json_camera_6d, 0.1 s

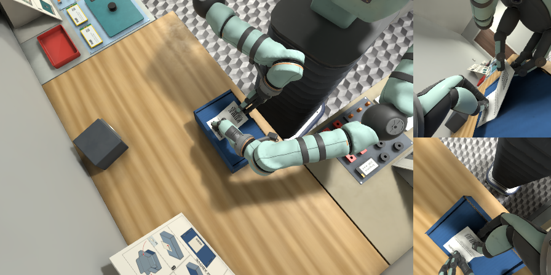R 101 -82 798, -76 60 27, 37 6 93, 2, tips 13 30 104, 18 44 105, 4 45 105. L 38 -29 806, -33 -3 94, 67 70 26, 0, tips 11 -39 102, 14 -44 106, 4 -41 105. Base. Camera 841, -5 -32 -95
{"right": {"position": [0.101, -0.082, 0.798], "rotation": [-0.538, -0.801, 0.263, 0.371, 0.056, 0.927], "gripper": 0.002, "thumb": [0.013, 0.030, 0.104], "index": [0.018, 0.044, 0.105], "middle": [0.004, 0.045, 0.105]}, "left": {"position": [0.038, -0.029, 0.806], "rotation": [0.665, -0.717, 0.208, 0.669, 0.696, 0.258], "gripper": 0.000, "thumb": [0.011, -0.039, 0.102], "index": [0.014, -0.044, 0.106], "middle": [0.004, -0.041, 0.105]}, "base": [0.000, 0.000, 0.000]}

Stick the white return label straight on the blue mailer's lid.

{"right": {"position": [0.101, -0.082, 0.798], "rotation": [-0.538, -0.801, 0.264, 0.371, 0.056, 0.927], "gripper": 0.020, "thumb": [0.013, 0.025, 0.104], "index": [0.018, 0.059, 0.104], "middle": [0.004, 0.055, 0.105]}, "left": {"position": [0.039, -0.028, 0.809], "rotation": [0.666, -0.717, 0.205, 0.671, 0.696, 0.256], "gripper": 0.000, "thumb": [0.015, -0.055, 0.095], "index": [0.016, -0.028, 0.099], "middle": [0.004, -0.035, 0.101]}, "base": [0.000, 0.000, 0.000]}
